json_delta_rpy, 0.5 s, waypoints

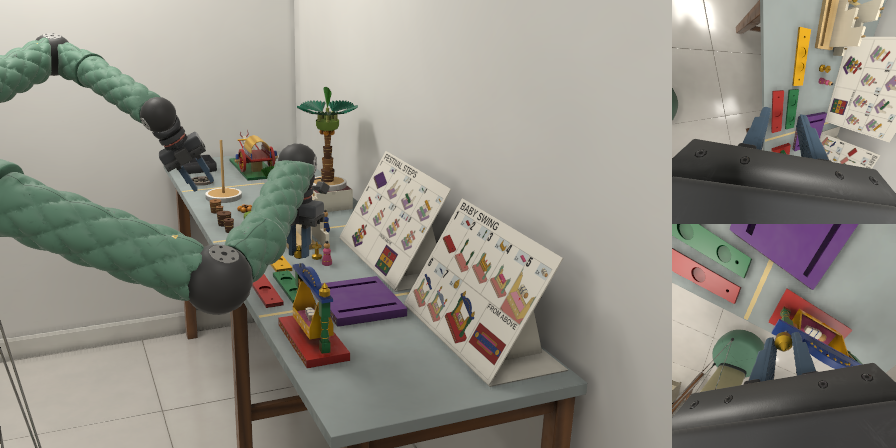R 807 -124 192, 0 -1 -100, 64 -77 0, 23. L 677 242 273, 47 -3 -88, 86 -21 47, 38. Base. Camera 209 -1742 867, 37 87 -33, 92 -39 0

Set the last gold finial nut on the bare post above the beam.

{"right": {"position": {"x": -0.1, "y": -3.0, "z": -0.7}, "grip": 0.00}, "left": {"position": {"x": 0.1, "y": -0.5, "z": 0.0}, "rotation": {"roll": 0.1, "pitch": 0.0, "yaw": 0.0}}}
